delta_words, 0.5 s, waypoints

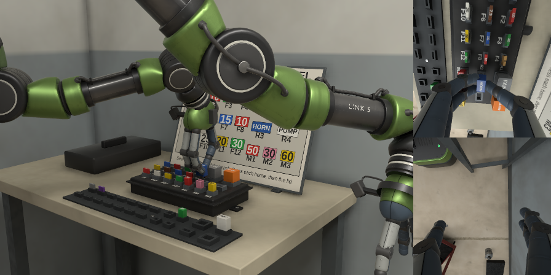R 303 370 687, 0 100 0, 66 0 75, 126, tips 0 -75 146, 12 74 147, -12 74 147. L -14 290 1012, 1 100 1, 63 -2 77, 8, tips 0 12 144, 12 -14 146, -12 -14 146. Base. Camera 376, 0 22 98, 100 1 0

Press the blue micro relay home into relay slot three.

R right 0 L left 1 down 5 near 1 tipnear 1 tipright 1 close 8t500474486i500524488m500525488 B500500500
